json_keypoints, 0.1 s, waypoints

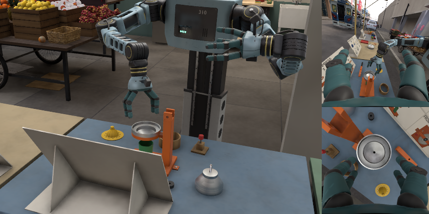R 538 -13 202, 16 21 -96, 80 -60 1, 87, tips 18 -50 131, 19 53 131, -19 53 132, -19 -52 131. L 547 246 493, 10 -99 -7, -97 -12 19, 112, tips 19 66 131, 19 -66 131, -19 -66 131, -19 66 131. Base. Camera 1520 564 719, -82 -42 -40, -47 88 3
{"right": {"points": [518.7, -37.9, 317.5, 495.7, 19.1, 201.4, 581.2, -45.0, 202.2], "thumb": [18.4, -50.3, 131.0], "index": [18.6, 52.8, 131.4], "middle": [-18.6, 52.9, 131.5], "ring": [-18.6, -52.1, 131.5]}, "left": {"points": [534.3, 364.9, 501.5, 482.6, 238.2, 506.1, 610.9, 253.4, 480.6], "thumb": [18.6, 66.1, 131.0], "index": [18.6, -66.2, 131.0], "middle": [-18.6, -66.2, 131.0], "ring": [-18.6, 66.2, 131.0]}, "base": [0.0, 0.0, 0.000]}

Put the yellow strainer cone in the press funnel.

{"right": {"points": [478.5, -84.5, 315.9, 475.8, -34.9, 198.7, 530.6, -100.2, 200.8], "thumb": [18.4, -37.9, 131.1], "index": [18.6, 41.6, 131.3], "middle": [-18.6, 41.7, 131.5], "ring": [-18.6, -41.0, 131.4]}, "left": {"points": [533.9, 364.4, 501.8, 482.3, 237.6, 506.2, 610.7, 253.0, 480.8]}}
